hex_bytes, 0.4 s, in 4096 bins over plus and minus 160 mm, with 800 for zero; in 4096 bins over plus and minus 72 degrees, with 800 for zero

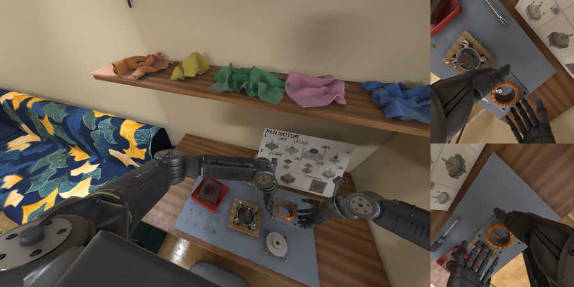R 298 552 213, -85 40 35, 37 92 -15, 27, tips 58 74 73, 27 109 92, 5 118 96, -17 110 93, -38 91 81. L 268 553 227, 85 40 -34, 37 -92 -15, 26, tips 58 -73 73, 27 -108 93, 5 -117 97, -18 -109 93, -37 -88 85. Base. Camera 753, 0 71 70, 100 0 0

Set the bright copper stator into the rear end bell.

71A5E0AB58057EE7F8D9D8008008008008008007FF7EE8048017F280580080080071F7E248C8018167FADCB80080080080080080080180C808800800800800800800800800800
